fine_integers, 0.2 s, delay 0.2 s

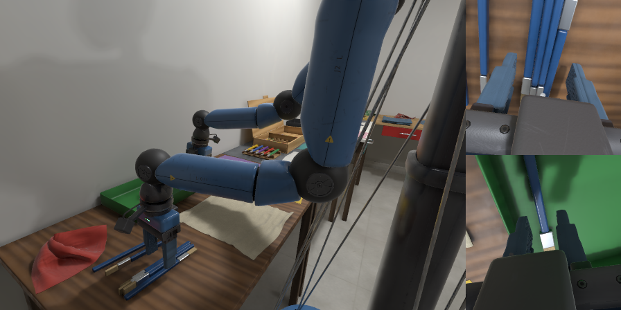R 613 -83 62, 14 -1 -99, 99 1 14, 30. L 382 314 42, 0 0 -100, -100 9 0, 58. Base. Camera -2 626 456, 50 -80 -32, -84 -54 4
61321,-8261,6204,21410,21536,1401,3012,38190,31439,4228,21171,-23176,-24,5825,0,0,0

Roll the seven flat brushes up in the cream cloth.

61305,-8274,4216,21575,21690,1224,3012,38209,31347,2815,21168,-23174,-27,5825,-3,7,1
